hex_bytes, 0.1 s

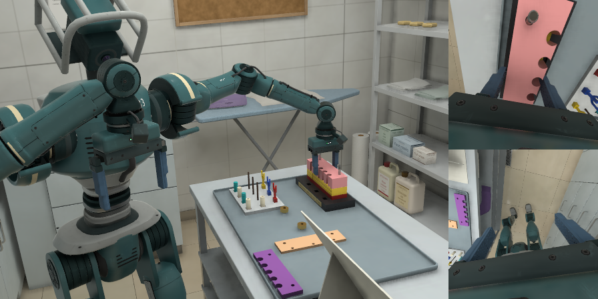R -186 344 776, 0 100 0, -75 0 -66, 110. L 313 627 1508, 0 100 0, -97 0 -25, 61. Base. Camera 1573, -2 33 94, 100 6 0

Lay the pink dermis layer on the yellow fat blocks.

800800800800800800000800800800800800800610800800800
